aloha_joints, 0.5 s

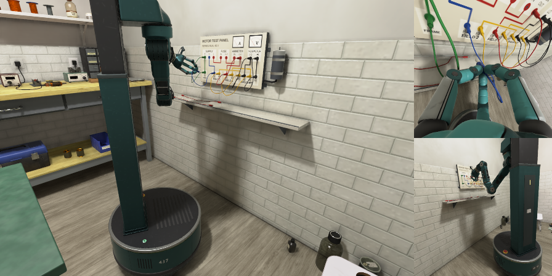R joints -80 33 140 -42 -105 115, 340 328 1034, 88 -9 -46, -12 -99 -2, 5, tips 0 -10 153, 10 6 152, -10 6 153. Torso joints 518. Base. Camera -40 -1054 1133, 30 88 -37, 95 -32 1
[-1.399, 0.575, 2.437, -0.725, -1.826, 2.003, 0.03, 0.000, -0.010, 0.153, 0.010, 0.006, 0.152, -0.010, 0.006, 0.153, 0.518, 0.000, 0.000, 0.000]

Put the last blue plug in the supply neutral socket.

[-1.302, 0.831, 2.163, -0.798, -1.516, 2.596, 0.00, 0.000, -0.004, 0.150, 0.003, 0.001, 0.148, -0.002, 0.002, 0.149, 0.518, 0.000, 0.000, 0.000]
